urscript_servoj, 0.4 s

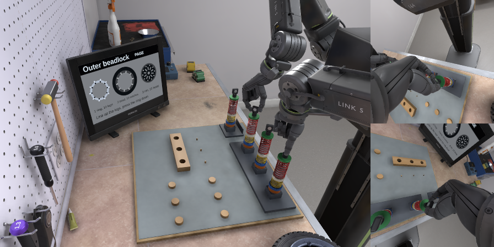R joints 144 13 -129 127 112 -64 139, 374 -60 188, -18 20 -96, 63 -73 -27, 8, tips 12 25 104, 14 53 105, 5 38 53, -8 35 47, -18 35 43. L joints 118 49 -111 122 124 -69 -60, 370 132 188, 15 22 -96, 54 80 27, 8, tips 13 -25 104, 13 -53 106, 6 -38 53, -9 -35 47, -18 -35 43. Torso joints 768. Base. Camera 717 581 601, -16 -81 -57, -98 18 3
servoj([2.5068, 0.2274, -2.2528, 2.2110, 1.9522, -1.1153, 2.4176]) # right
rq_move(229) # right
set_thumb([0.012, 0.025, 0.104]) # right
set_index([0.014, 0.053, 0.105]) # right
set_middle([0.005, 0.038, 0.053]) # right
set_ring([-0.008, 0.035, 0.047]) # right
set_little([-0.018, 0.035, 0.043]) # right
servoj([2.0642, 0.8479, -1.9450, 2.1352, 2.1700, -1.2015, -1.0477]) # left
rq_move(230) # left
set_thumb([0.013, -0.025, 0.104]) # left
set_index([0.013, -0.053, 0.106]) # left
set_middle([0.006, -0.038, 0.053]) # left
set_ring([-0.009, -0.035, 0.047]) # left
set_little([-0.018, -0.035, 0.043]) # left
set_torso([0.768])
set_base([0.000, 0.000, 0.0000])

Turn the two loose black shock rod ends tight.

servoj([2.5056, 0.2283, -2.2507, 2.2090, 1.9551, -1.1185, 2.4163]) # right
rq_move(249) # right
set_thumb([0.012, 0.026, 0.103]) # right
set_index([0.014, 0.052, 0.104]) # right
set_middle([0.005, 0.038, 0.052]) # right
servoj([2.0642, 0.8467, -1.9451, 2.1342, 2.1694, -1.2036, -1.0517]) # left
rq_move(255) # left
set_thumb([0.013, -0.027, 0.104]) # left
set_index([0.013, -0.051, 0.105]) # left
set_middle([0.006, -0.037, 0.053]) # left
set_ring([-0.009, -0.036, 0.047]) # left
